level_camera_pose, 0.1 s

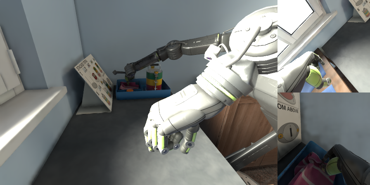R -88 380 1022, -3 94 33, -10 -33 94, 0, tips 15 39 123, 16 54 124, 7 45 62, -10 43 56, -22 42 51. L 57 212 205, 1 100 -1, 100 -1 -8, 31, tips 15 -15 125, 15 -79 126, 6 -44 74, -10 -41 66, -21 -39 60. Base. Camera 420, 0 41 91, 100 1 0
R478595506497594533490467594000t500500500i500500500m500500500r500500500l500500500 L514553301501600499600499492031t500500500i500500500m500500500r500500500l500500500 B500500500

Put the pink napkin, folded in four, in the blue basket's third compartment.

R478596506497594534490466593000t501508498i501492497 L514553301501600500600499492031
